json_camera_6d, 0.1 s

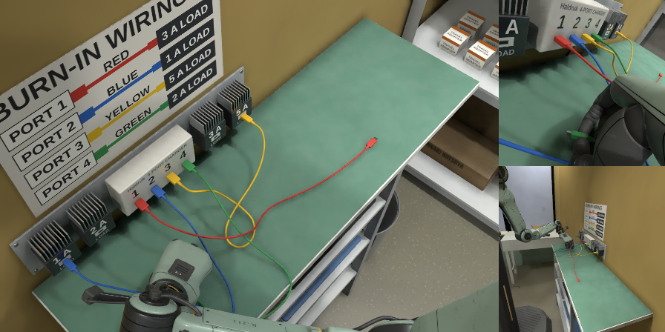R -137 206 980, -16 45 88, 40 -79 47, 0, tips 22 44 129, 24 67 132, 8 53 90, -14 48 80. Base. Camera 928, 0 -57 -82
{"arm": {"position": [-0.137, 0.206, 0.980], "rotation": [-0.902, -0.429, 0.053, 0.402, -0.785, 0.471], "gripper": 0.000, "thumb": [0.022, 0.044, 0.129], "index": [0.024, 0.067, 0.132], "middle": [0.008, 0.053, 0.090], "ring": [-0.014, 0.048, 0.080]}, "base": [0.000, 0.000, 0.000]}

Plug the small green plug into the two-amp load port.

{"arm": {"position": [-0.137, 0.206, 0.980], "rotation": [-0.902, -0.429, 0.053, 0.402, -0.785, 0.471], "gripper": 0.000, "thumb": [0.023, 0.050, 0.126], "index": [0.026, 0.060, 0.128], "middle": [0.008, 0.052, 0.086], "ring": [-0.014, 0.048, 0.076]}, "base": [0.000, 0.000, -0.001]}
